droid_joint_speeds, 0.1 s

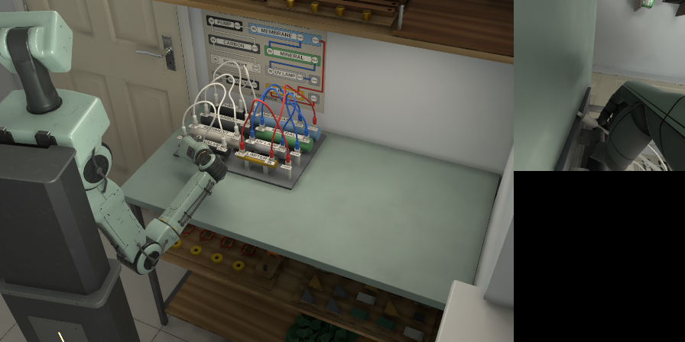R joints 25 7 102 64 -68 -125, 675 -63 46, 88 -4 -47, 14 97 18, 1, tips 23 41 128, 24 70 131, 8 52 90, -13 48 80. Torso joints 576. Base. Camera -783 -624 1249, 74 18 -65, 21 -98 -4

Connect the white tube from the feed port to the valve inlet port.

[0.00, 0.00, 0.00, 0.00, 0.00, 0.00, 0.99, 0.004, 0.020, 0.008, 0.002, -0.017, 0.001, 0.000, 0.000, 0.000, 0.000, 0.000, 0.000, 0.000, 0.000, 0.000, 0.00]
